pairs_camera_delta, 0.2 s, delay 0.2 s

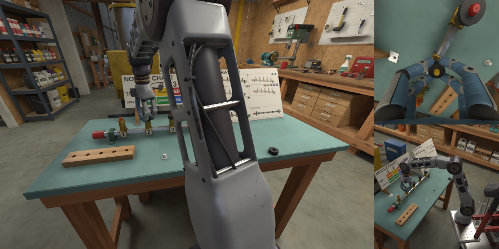R -178 -33 646, 0 89 45, 64 35 -68, 8, tips 19 -11 145, 18 12 145, -18 13 146, -18 -12 146. Base. Head -47 27. Camera 366, 0 -89 -46

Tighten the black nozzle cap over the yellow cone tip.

position x=+0 y=-1 z=+0 rotation rx=+0.0 ry=-7.9 rz=-4.1 grip=+21 thumb thumb_x=-1 thumb_y=-12 thumb_z=+2 index index_x=+0 index_y=+10 index_z=+2 middle middle_x=+0 middle_y=+10 middle_z=+1 ring ring_x=+0 ring_y=-11 ring_z=+1 | base forward=+0 left=+0 turn_left=+0.0
